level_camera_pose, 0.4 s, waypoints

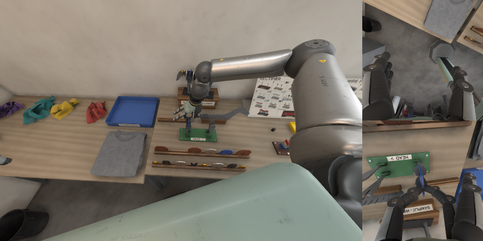R 49 561 433, -12 99 10, -99 -13 4, 0, tips 0 -8 144, 23 88 141, 0 8 146, -23 88 141. L -507 294 77, 0 100 0, 96 0 28, 126, tips 0 76 145, 23 -74 147, 0 -74 147, -23 -74 147. Base. Head -16 53. Camera 754, 0 80 60, 100 0 0
R512640358488599510401487504000t500500500i500500500m500500500r500500500 L373574269500600500596500528126t500500500i500500500m500500500r500500500 B500500500 E500500

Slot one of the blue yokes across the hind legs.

R512641358487599511401487503000t500499500i500501499m500501500r500501499 B499499500 E501500
